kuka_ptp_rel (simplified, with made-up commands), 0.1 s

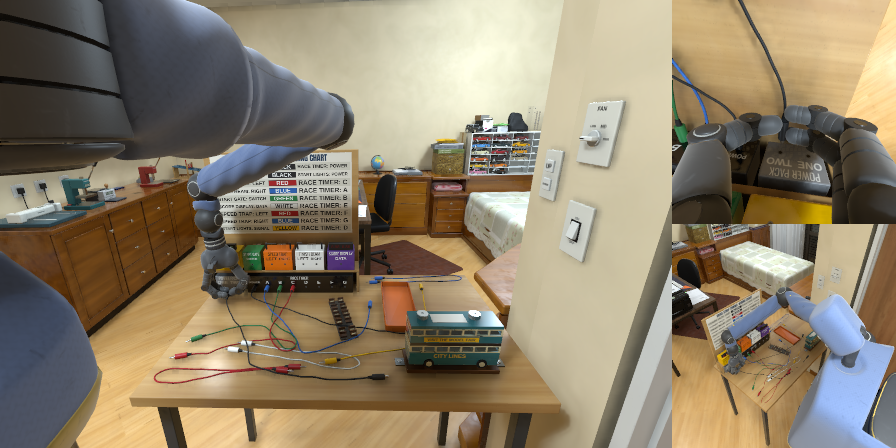R joints 87 25 -112 93 -69 -9 71, 780 -108 31, 7 -7 -99, 4 100 -7, 3, tips 0 -14 159, 15 10 160, -15 13 161. Torso joints 795. Base. Camera -122 -425 556, 95 -4 -31, -5 -100 -2

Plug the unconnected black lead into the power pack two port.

PTP_REL {A1 -0.16, A2 -0.14, A3 0.03, A4 -0.80, A5 0.13, A6 0.19, A7 -0.37}
GRIP(0.0)
